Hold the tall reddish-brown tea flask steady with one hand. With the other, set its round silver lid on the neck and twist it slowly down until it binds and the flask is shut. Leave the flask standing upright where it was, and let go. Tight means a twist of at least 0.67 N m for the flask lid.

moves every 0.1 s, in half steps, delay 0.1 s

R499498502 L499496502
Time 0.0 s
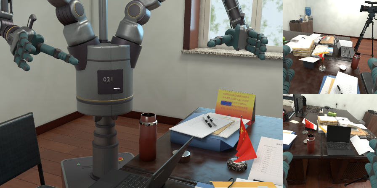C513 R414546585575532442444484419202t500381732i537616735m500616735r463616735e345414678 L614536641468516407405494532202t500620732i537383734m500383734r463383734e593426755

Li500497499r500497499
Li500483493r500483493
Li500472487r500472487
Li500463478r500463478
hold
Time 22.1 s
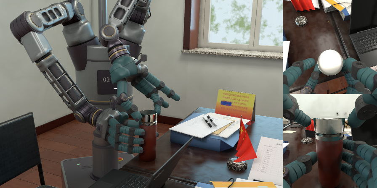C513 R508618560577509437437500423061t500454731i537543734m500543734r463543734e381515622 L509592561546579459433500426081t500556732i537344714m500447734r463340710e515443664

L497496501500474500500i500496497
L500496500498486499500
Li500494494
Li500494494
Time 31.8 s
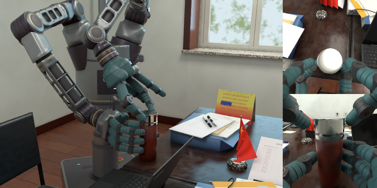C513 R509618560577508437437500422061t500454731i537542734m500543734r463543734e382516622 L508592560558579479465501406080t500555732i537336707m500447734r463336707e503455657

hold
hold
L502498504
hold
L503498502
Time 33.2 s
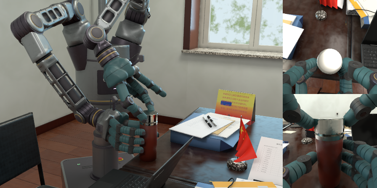C513 R509618560577508437437500422061t500453731i537542734m500543734r463543734e382516622 L508592560558579478464500407064t500547733i537336707m500454735r463336707e503455657

Lt500473491i500512510m500540486r500510508
Li500514511r500510508
L501496506500510500500t500472491i500510508m500541486r500510507
L503496507499522502500i500506504r500511507
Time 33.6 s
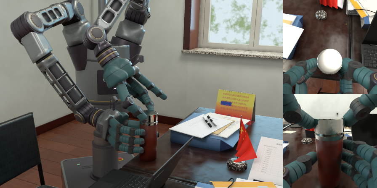C513 R509618560577508437437500422061t500453731i537542734m500543734r463543734e382516622 L508592560558579478464500407060t500545731i537350719m500456734r463347715e503455657

L505494508499532502500t500473492r500511507
L506494506499536502500i500502501r500511507
L506496506499538502500i500505503r500511506
L506496506499538502500i500506504r500511506
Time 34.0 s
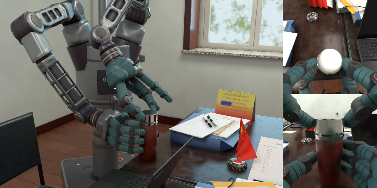C513 R508618560577508437437500423061t500453732i537542734m500543734r463543734e382516622 L508592561552579467446501416060t500545731i537357723m500456734r463360724e508448660

L507496507499540502500i500506503r500510505
L507496504499540502500i500504502r500509504
L507496504501538503500
L508496503501538503500i500505502
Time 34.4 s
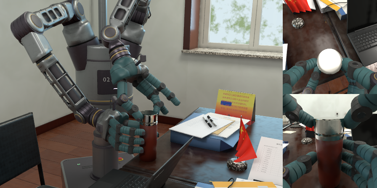C513 R508618560577508437437500423061t500453732i537542734m500543734r463543734e382516622 L509592561541578453424501436060t500545731i537364727m500456734r463373731e515440665

L508496503501538503500
L508496503499538502500i500505502
L508496503499538502500i500506502
L508496503501538503500
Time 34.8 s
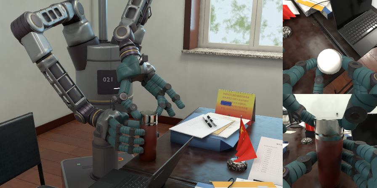C513 R508618560577508437437500423061t500453732i537542734m500543734r463543734e382516622 L509592561526578444409501459060t500545731i537369730m500456734r463376732e524436670

L508498503501540503500i500505502
L507498500501540503500
L507498500501540503500
L507498500499538502500
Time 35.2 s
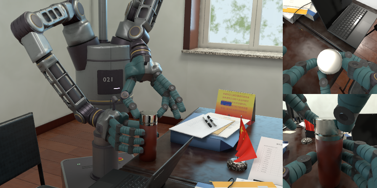C513 R508618560577509437437500423061t500453732i537542734m500543734r463543734e382516622 L510592562509579439401501487060t500545731i537375732m500456734r463376732e535434675

L507498500499538502500
L508498498501540503500
L507498497501540503500
L507498497499540502500
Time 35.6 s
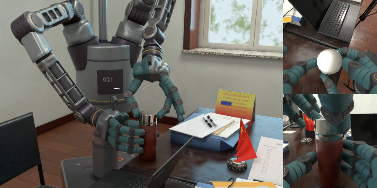C513 R508618560577509437437500423061t500453732i537542734m500543734r463543734e382516622 L511592562491579439401501516060t500545731i537376732m500456734r463376732e547436679

L507500497499538502500
L505500496501538503500
L505500496501538503500
L503500495499538502500
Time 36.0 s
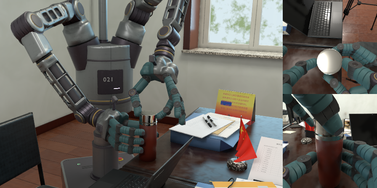C513 R508618560577509437436500423061t500453732i537542734m500543734r463543734e382516622 L512592561474579445410501543060t500545731i537376732m500456734r463376732e556440682

L502500497499534502500
L502500497499532502500
L499500497501528503500
L498500499501526503500
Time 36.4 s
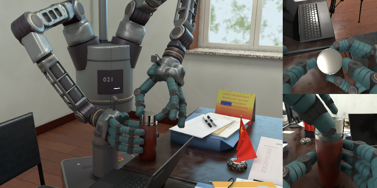C513 R508618560576509436435500424061t500453732i537542734m500542733r463542733e382516622 L512592561461579453423501564060t500545731i537376732m500456734r463376732e562445682

L498500499499518502500
L497500501499512502500
R503504507 L496500502500510500500
L496500500500510500500
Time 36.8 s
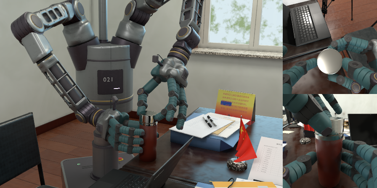C513 R508618560576509435435500424060t500453732i537541733m500541733r463541733e382516622 L513592561456579457431500572060t500545731i537376732m500457733r463376732e564449681

Rt500527493m500487498r500487498 L496500500500510500500
L496500500499510502500
hold
L496500500500508500500
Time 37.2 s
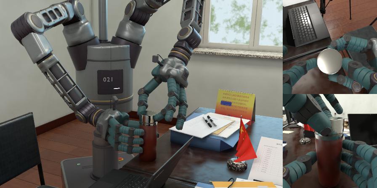C513 R508618560575508435435500424060t500453732i537541733m500541733r463541733e382516622 L513592561455579458433500574060t500545731i537376732m500457733r463376732e564450681

L494500501502510501500
hold
L496500500500508500500
L494500501500508500500
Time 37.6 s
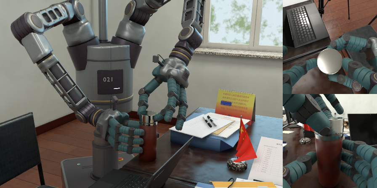C513 R508618560575508435435500424060t500453732i537541733m500541733r463541733e382517622 L513592561454579460434500575060t500545731i537376732m500457733r463376732e564450681

hold
hold
R503500507t500521494i500490497m500490498r500490498 L494500501499502502500t500479494m500531491
R503498507t500507499i500496500m500497500r500497500 L494498501499498502500t500493498m500511498
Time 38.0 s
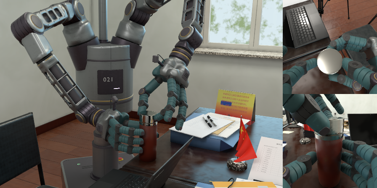C513 R508618560575508435435500424060t500453732i537541733m500541733r463541733e382517622 L513592561454579460435500576060t500545731i537376732m500457733r463376732e564450680

R504496505t500499500i500501500m500501500r500501500 L495498504500490500500t500501500m500500501
R504494505t500499500i500501500m500501500r500501500 L493496503502486501500t500501500m500499500
R502492504t500498500i500501500m500501500r500501500 L493496503500486500500t500502500m500499500
R500492504t500497500i500501500m500501500r500501500 L494494501500490500500t500502500m500499500
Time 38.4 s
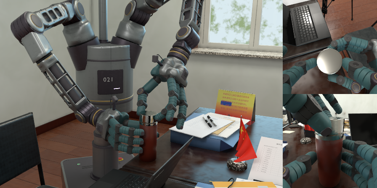C513 R508618560576509436436500423064t500451733i537543734m500544734r463544734e381516622 L513592561457579456429500570064t500547732i537376732m500454734r463376732e563448682

R492490509t500494500i500505500m500505500r500505500 L501480503500494500500t500507500i500493497m500496500r500493497
R478490519t500489499i500513500m500513500r500513500 L507462507t500514500i500479489m500488500r500477488
R459486535t500486499i500518500m500517500r500517500 L514436519t500518500i500478488m500481500r500473485
R443484549t500484500i500519501m500519501r500519501 L517420532t500519500i500478487m500481500r500475484
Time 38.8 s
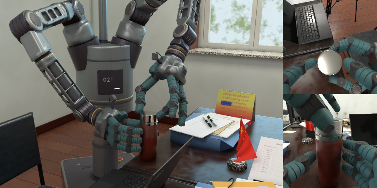C513 R505616563577509437437500423080t500444732i537552734m500552734r463552734e378513622 L513587562459579454425500566081t500556732i537363726m500447734r463362725e562441685

R433476557500500500500t500487500i500514501m500514501r500514501 L514418556503492499500i500480486m500488500r500482486
R429474559503498502500m500508500 L508428576504482500500i500484487r500488490
R430466558507498507500r500503500 L500442583506478499500t500503500i500490491r500492494
R432462554509498513500e453418515 L498456574504480498500r500496497e477458525
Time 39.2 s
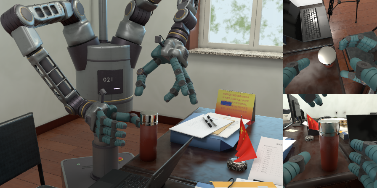C513 R493613573577511437436500423109t500430732i537568735m500568735r463568735e369507624 L516573572463579452421500561110t500570732i537342712m500432734r463340710e561428696

R443462549510498514500e462416516 L496470554503488499500e476456530
R454468539510498511500e471426515 L501482536504492500500i500499499e478472517
R467476529507498507500e484446511 L500492519e485490502
R478482517504500505500e490466508
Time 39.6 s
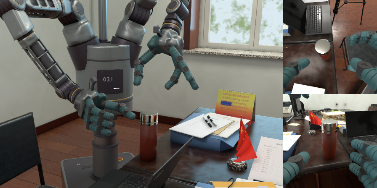C513 R480606584575523438437500423111t500429732i537568735m500568734r463568735e361489627 L516567584470580448414501551111t500571732i537337707m500432734r463336707e558416705

R490490508
L502498501
hold
hold
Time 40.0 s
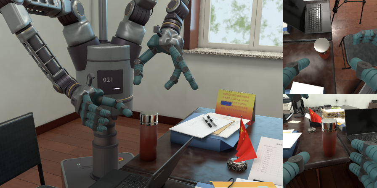C513 R477605586575526439436501423111t500429732i537568735m500569734r463568735e359484628 L516566584469581450414500552111t500571732i537336707m500432734r463336707e557416705

hold
hold
hold
hold
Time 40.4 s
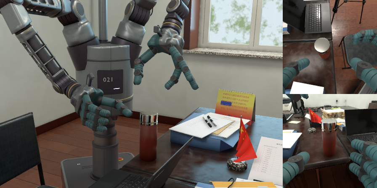C513 R477605586575526439436501423111t500429732i537568735m500569734r463568735e359484628 L516566584469581450414500552111t500571732i537336707m500432734r463336707e557416705

hold
hold
hold
hold
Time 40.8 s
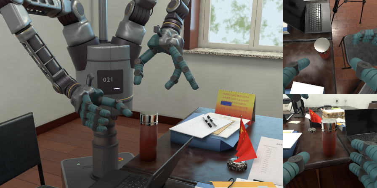C513 R477605586575526439436501423111t500429732i537568735m500569734r463568735e359484628 L516566584469581450414500552111t500571732i537336707m500432734r463336707e557416705

done
